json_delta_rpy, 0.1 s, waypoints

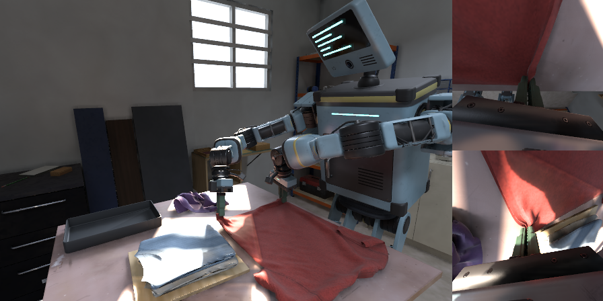R 569 -209 921, 23 33 -92, 9 93 35, 3. L 279 -177 910, -19 -12 -97, -11 -98 15, 4. Base. Camera 976 456 1330, -53 -82 -22, -83 55 -2

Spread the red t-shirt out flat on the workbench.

{"right": {"position": {"x": -0.8, "y": -8.7, "z": -7.5}, "rotation": {"roll": 0.7, "pitch": 0.8, "yaw": -0.1}, "grip": 0.05}, "left": {"position": {"x": -1.5, "y": -9.5, "z": -6.7}, "rotation": {"roll": -1.0, "pitch": 0.2, "yaw": 0.0}, "grip": 0.01}, "base": {"forward": 0.2, "left": -0.4, "turn_left": 0.0}}
